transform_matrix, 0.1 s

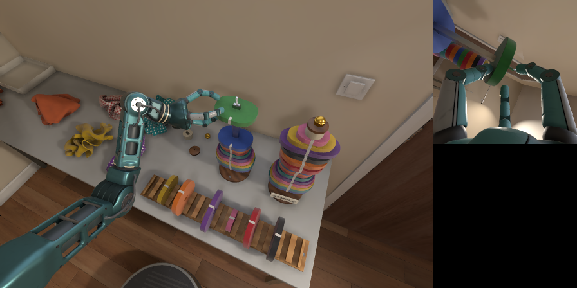R 685 -193 1219, 51 -86 -4, 2 -3 100, 48, tips 0 -34 152, 28 16 152, -27 16 152. Base. Camera 246 -358 1692, 53 22 -82, 30 -95 -6
matrix: 0.862 0.023 0.506 0.685 0.506 -0.032 -0.862 -0.193 -0.003 0.999 -0.039 1.219; gripper: 0.048; thumb: 0.000 -0.034 0.152; index: 0.028 0.016 0.152; middle: -0.027 0.016 0.152
base: 0.000 0.000 0.000

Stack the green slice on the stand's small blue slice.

matrix: 0.862 0.023 0.506 0.685 0.506 -0.031 -0.862 -0.193 -0.004 0.999 -0.039 1.217; gripper: 0.049; thumb: 0.000 -0.033 0.152; index: 0.029 0.016 0.153; middle: -0.028 0.016 0.152
